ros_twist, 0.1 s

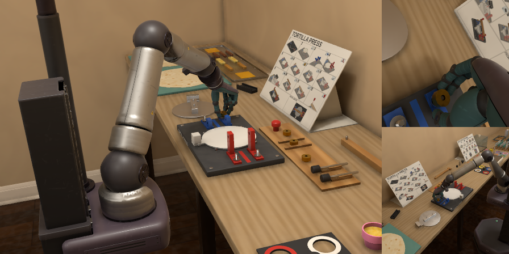R 474 484 50, -1 -2 -100, 82 57 -2, 29, tips 15 24 124, 24 69 125, 6 68 125, -9 40 62, -22 39 56. Base. Camera -15 -1067 682, 21 90 -39, 96 -26 -7

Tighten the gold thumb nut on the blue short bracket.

twist: {linear: {x: 0.003, y: -0.004, z: 0.001}, angular: {x: 0.01, y: -0.02, z: 0.10}}
gripper: {position: 0.022}
thumb: {thumb_x: 0.000, thumb_y: 0.000, thumb_z: 0.000}
index: {index_x: 0.000, index_y: 0.000, index_z: 0.000}
middle: {middle_x: 0.000, middle_y: 0.000, middle_z: 0.000}
ring: {ring_x: 0.000, ring_y: 0.000, ring_z: 0.000}
little: {little_x: 0.000, little_y: 0.000, little_z: 0.000}
cmd_vel: {linear: {x: 0.000, y: 0.000}, angular: {z: 0.00}}
